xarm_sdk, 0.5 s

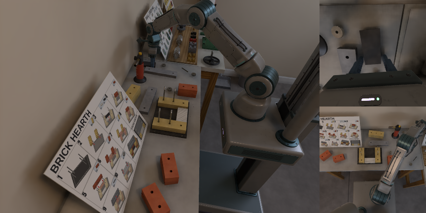R 590 -349 18, -1 0 -100, 8 -100 0, 58. Base. Camera 397 753 683, 8 -73 -68, -98 -17 6
arm.set_servo_cartesian([589.9, -349.3, 18.1, -179.9, 0.6, 4.6])
arm.set_gripper_position(446)
base.move(0.0, 0.0, 0.0)

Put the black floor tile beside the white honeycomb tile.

arm.set_servo_cartesian([590.2, -348.7, 17.2, -179.9, 0.5, 4.7])
arm.set_gripper_position(294)
